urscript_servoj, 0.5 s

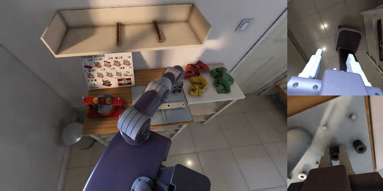R joints 101 87 6 42 0 45 -33, -45 -710 27, 0 0 -100, -93 -36 0, 21. L joints 17 -9 31 134 0 25 -17, 259 249 293, 0 0 -100, 0 -100 0, 60. Torso joints 832. Base. Head -67 58. Camera -33 -66 893, 21 -48 -85, -92 -40 0
servoj([1.7689, 1.5190, 0.1097, 0.7330, 0.0003, 0.7770, -0.5714]) # right
rq_move(199) # right
servoj([0.2997, -0.1625, 0.5344, 2.3367, 0.0026, 0.4343, -0.3022]) # left
rq_move(92) # left
set_torso([0.832])
set_base([0.000, 0.000, 0.0000])
set_head([-1.1608, 1.0130])

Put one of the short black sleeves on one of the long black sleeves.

servoj([1.7615, 1.3465, 0.1685, 0.8788, 0.0004, 0.7451, -0.5642]) # right
rq_move(255) # right
set_base([0.000, 0.000, 0.0001])
set_head([-1.1589, 1.0123])
